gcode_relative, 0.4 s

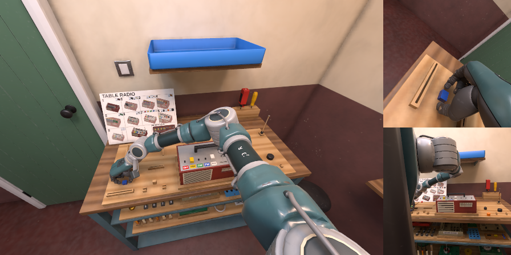R 572 46 36, 2 7 -100, 35 94 7, 18, tips 15 24 125, 15 69 126, 6 44 75, -10 40 66, -22 39 60. Base. Head -31 40. Camera 128 -46 636, 66 -39 -64, -51 -86 0

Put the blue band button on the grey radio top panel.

G91 G1 X-0.1 Y-0.1 Z-1.1 A0.0 B0.0 C0.0 S8.1
M100 (thumb) 0.0 7.1 0.0
M100 (index) 0.1 -6.2 0.0
